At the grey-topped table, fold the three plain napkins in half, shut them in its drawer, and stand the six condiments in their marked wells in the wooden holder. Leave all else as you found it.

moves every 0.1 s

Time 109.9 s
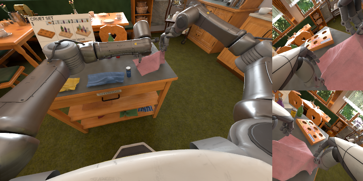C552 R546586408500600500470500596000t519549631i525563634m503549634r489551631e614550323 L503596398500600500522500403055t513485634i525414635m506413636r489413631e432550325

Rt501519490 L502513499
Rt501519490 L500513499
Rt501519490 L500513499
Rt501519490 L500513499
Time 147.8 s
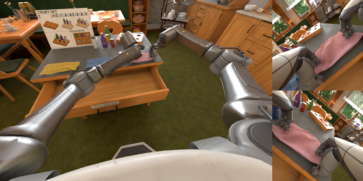C552 R532610421499600502470498595043t514521634i525580635m507580636r489581632e599562332 L487610409500600502514502401042t514478634i525420636m507419635r489419631e432582319

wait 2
Rt501503500i500497500m500496500r500496500 Lt500497501i500504500m500503501r500503500
Rt501505500i500496500m500495500r500494500 L499501499500500500500t501496501i500505500m500504501r500505500
Ri500496500m500495500 Lt501496500i500506500m500505500r500505500
Rt501505500i500496500m500495500r500494500 Lt501494500i500506500m500505500r500505500
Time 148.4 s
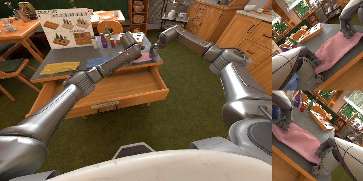C552 R532610421499600502470498595037t514523634i525576635m507576635r489576632e599562332 L487610409500600502514502401036t514476635i525424636m507423635r489424631e432582319

Rt501505500i500496500m500495500r500494500 L499501499t501494500i500506500m500505500r500505500
Ri500496500m500495500r500494500 Lt501494500i500506500m500505500r500505500
Rt501505500i500496500m500494500r500494500 Lt501492499i500506500m500505500r500505500
Rt501506500i500496500m500494500r500494500 Lt502491499i500506500m500505500r500505500
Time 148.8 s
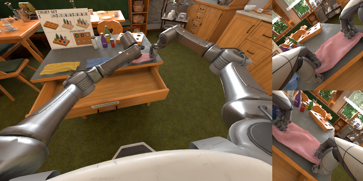C552 R532610421499600502470498595029t514526635i525571635m507570636r489569632e599562333 L487610409500600502514502401027t514474635i525432636m507429635r489430631e432582319

Rt501506500i500495500m500494500r500494500 Li500506500m500505500r500505500
R499501499t501508500i500495500m500494500r500494500 Lt501494500i500507500m500506500r500505500
Rt501509499i500495500m500494499r500494500 Lt501496500i500507499m500506500r500505500
Rt502510499i500495500m500494500r500494500 Lt501496500i500508499m500506500r500505500
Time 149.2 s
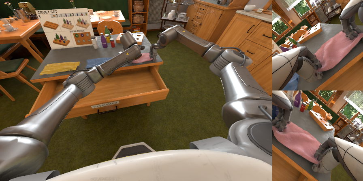C552 R532610421499600502470498595019t515528635i525565635m507562635r489561632e599562332 L487610410500600502514502401011t516465634i525439636m507436636r489436631e432582319

Rt502510499i500495500m500495500r500494500 Lt501495500i500507500m500506500r500505500
Ri500495500m500495500r500494500 Lt501495500i500506500m500506500r500505500
Rt501508500i500495500m500494500r500494499 Lt501494500i499506499m500506500r500505500
Rt501508500i500495500m500494500 Lt501493499m500506499r500505500
